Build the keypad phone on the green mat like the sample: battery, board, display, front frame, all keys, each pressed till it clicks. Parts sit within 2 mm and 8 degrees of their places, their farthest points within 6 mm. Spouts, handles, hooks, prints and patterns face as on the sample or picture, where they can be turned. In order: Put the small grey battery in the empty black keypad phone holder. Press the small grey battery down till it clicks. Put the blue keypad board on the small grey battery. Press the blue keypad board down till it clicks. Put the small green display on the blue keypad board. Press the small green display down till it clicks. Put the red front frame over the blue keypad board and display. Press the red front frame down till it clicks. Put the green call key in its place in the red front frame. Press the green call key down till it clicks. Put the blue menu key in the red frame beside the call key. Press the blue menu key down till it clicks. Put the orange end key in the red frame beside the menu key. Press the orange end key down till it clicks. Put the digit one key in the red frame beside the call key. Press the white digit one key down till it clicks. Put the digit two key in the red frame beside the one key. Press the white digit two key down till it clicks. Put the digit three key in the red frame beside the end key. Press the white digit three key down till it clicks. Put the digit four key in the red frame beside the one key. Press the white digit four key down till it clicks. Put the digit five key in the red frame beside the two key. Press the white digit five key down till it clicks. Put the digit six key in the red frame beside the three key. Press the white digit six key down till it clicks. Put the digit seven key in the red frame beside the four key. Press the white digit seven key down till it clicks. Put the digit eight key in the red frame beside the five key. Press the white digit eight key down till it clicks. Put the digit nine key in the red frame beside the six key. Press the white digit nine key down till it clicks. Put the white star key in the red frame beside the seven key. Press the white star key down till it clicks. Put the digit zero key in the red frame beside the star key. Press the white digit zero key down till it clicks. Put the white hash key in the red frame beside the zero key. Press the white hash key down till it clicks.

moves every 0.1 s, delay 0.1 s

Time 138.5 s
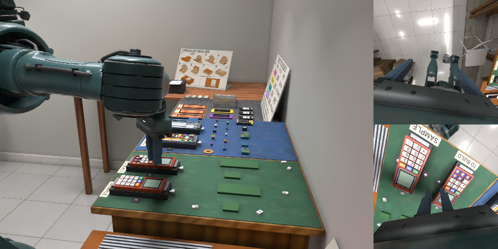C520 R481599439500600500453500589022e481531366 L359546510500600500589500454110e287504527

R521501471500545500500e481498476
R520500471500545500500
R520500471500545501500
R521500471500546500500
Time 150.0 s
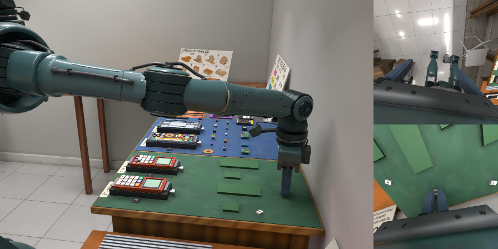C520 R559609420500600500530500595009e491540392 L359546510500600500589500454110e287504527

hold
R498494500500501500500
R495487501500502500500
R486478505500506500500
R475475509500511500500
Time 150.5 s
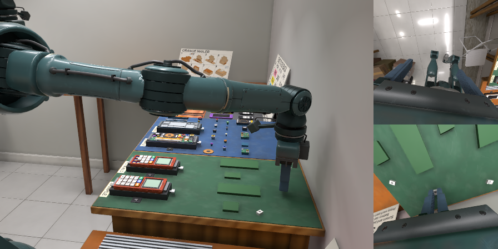C520 R558605420500600500533500595009e491539389 L359546510500600500589500454110e287504527

R461481512500517500500
R451490516501522501500
R444497518501525501500
R441500519501526501500
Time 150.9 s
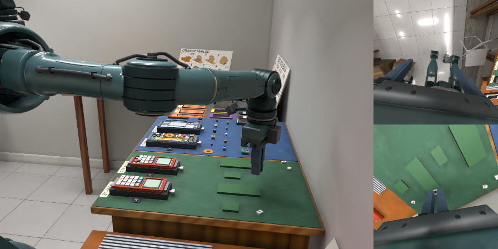C520 R540598426500600500557500582009e486534376 L359546510500600500589500454110e287504527

R440500520501526501500e490498482 Le501500500
R440500520500526501500
R441500520500526501500
R441501519500526501500
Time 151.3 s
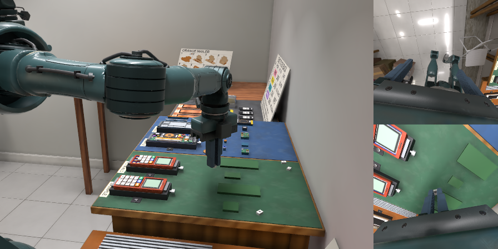C520 R514598434501600500584500554009e482532367 L359546510500600500589500454110e287504527

R441501520501526501500
R441501520501526501500
R441501520500526501500
R443500518500525501500
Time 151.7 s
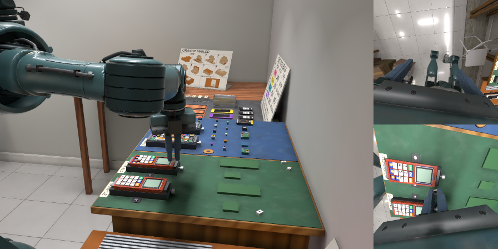C520 R488598442501600500598499517009e481531367 L359546510500600500589500454110e287504527

R453500515500521501500
R463501512500517501500
R476503508500511501500
R487505504500506501500
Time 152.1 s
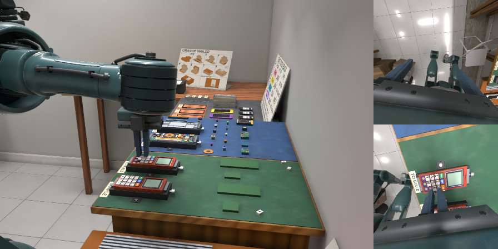C520 R469598448500600500599500489009e485533374 L359546510500600500589500454110e287504527

R495505502
R499503501
hold
R500501500
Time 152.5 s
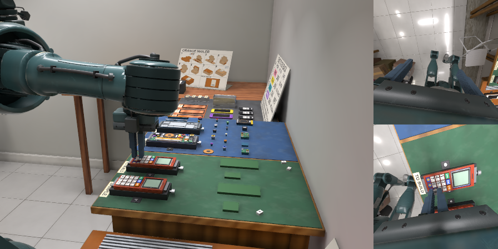C520 R467600449500600500599500485009e487534377 L359546510500600500589500454110e287504527

hold
hold
hold
R500502500
R500504500
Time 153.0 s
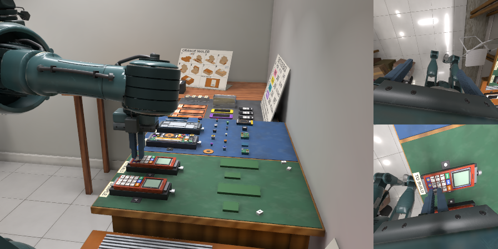C520 R467600449500600500599500486009e487534377 L359546510500600500589500454110e287504527

R500505499
R500504500
R500503500
R500503500500500500505
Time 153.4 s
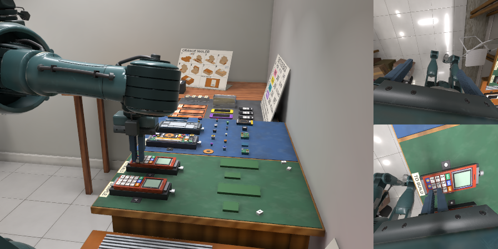C520 R467602449500600500599500486009e487534377 L359546510500600500589500454110e287504527

hold
hold
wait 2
R500498500
R500496500500500500493
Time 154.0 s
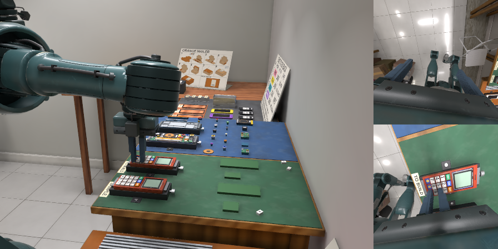C520 R467603449500600500599500486014e487535377 L359546510500600500589500454110e287504527

hold
hold
hold
hold
R500502500
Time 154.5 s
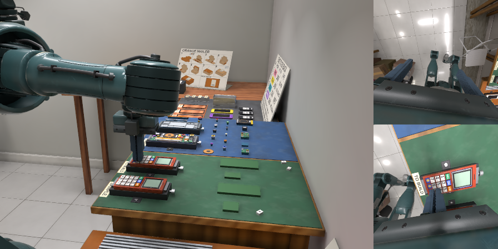C520 R467602449500600500599500486003e487534377 L359546510500600500589500454110e287504527

R500505499
R500507499
R501508499
R501510499
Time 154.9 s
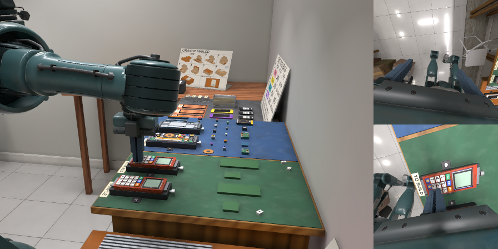C520 R467603449500600500599500486003e487534377 L359546510500600500589500454110e287504527

R501511499
hold
hold
R501504499
R503497498
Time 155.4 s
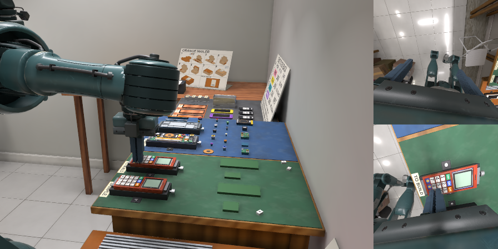C520 R467603449500600501599500486003e487534377 L359546510500600500589500454110e287504527

R510492494500503500500
R518489488500506500515
R530493479500509500500
R541498472500512500500e482493468
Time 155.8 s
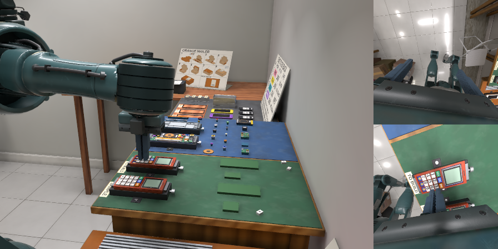C520 R473600445500600500598501480008e485533372 L359546510500600500589500454110e287504527

R548500467500515500500e480496470
R552500466500516500500e482496475
R553500465500515500500e485496481
R552501464499516499500
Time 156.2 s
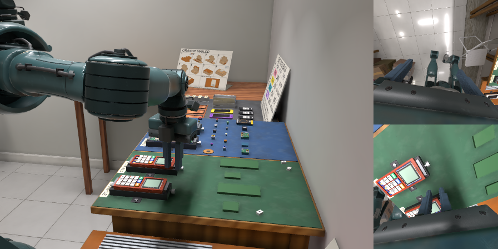C520 R495599431499600501591501458018e476530359 L359546510500600500589500454110e287504527

R553501464499516499500
R553500464500516500500
R553500464500516499500
R552502465499516499500e505505505
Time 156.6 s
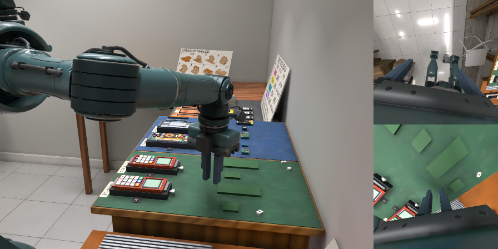C520 R518599415499600501578501437018e473529356 L359546510500600500589500454110e286504527

R547508469499514500500
R541513473499512499500
R529514481499508499500
R517511489500505499500
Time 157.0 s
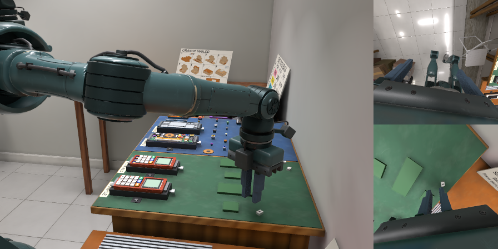C520 R538603402499600500564501423018e476531360 L359546510500600500589500454110e286504527

R508507496
R502503499
R500502501
hold
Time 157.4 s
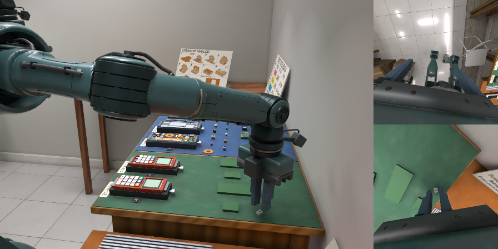C520 R541606400500600501561500421018e478531362 L359546510500600500589500454110e287504527

hold
hold
R499502500
R499505500500501500500
R500506500500502500500
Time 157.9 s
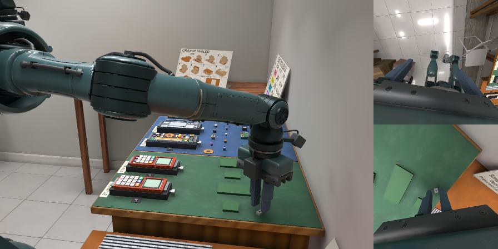C520 R541607400500600500561500421018e478531362 L359546510500600500589500454110e287504527

R500506500
R500505500
R500504500
hold
